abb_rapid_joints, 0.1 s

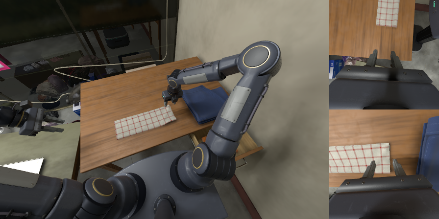R joints 24 37 34 109 -51 47 38, 456 -186 877, 9 8 -99, 7 -100 -7, 50. L joints 33 23 -2 86 12 76 -125, 421 382 975, 3 -53 -85, -100 -6 0, 38. Torso joints 504. Base. Head -17 57. Camera 39 -20 1504, 51 -16 -84, -30 -96 0
T_ROB_R: MoveAbsJ [23.7,36.7,33.6,109.2,-51.5,47.4,37.8], vmax, fine, tool0;
T_ROB_R: g_MoveTo 50.3;
T_ROB_L: MoveAbsJ [32.8,23.3,-2.3,86.4,11.9,76.0,-125.1], vmax, fine, tool0;
T_ROB_L: g_MoveTo 38.4;
Set_torso [503.9];
Set_base [0.0,0.0,0.0];
Set_head [-17.2,57.3];

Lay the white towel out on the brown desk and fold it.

T_ROB_R: MoveAbsJ [23.6,39.5,32.3,110.5,-55.1,45.7,40.9], vmax, fine, tool0;
T_ROB_L: MoveAbsJ [32.8,23.3,-2.3,86.4,11.9,76.0,-125.2], vmax, fine, tool0;
Set_base [-0.1,0.0,0.0];
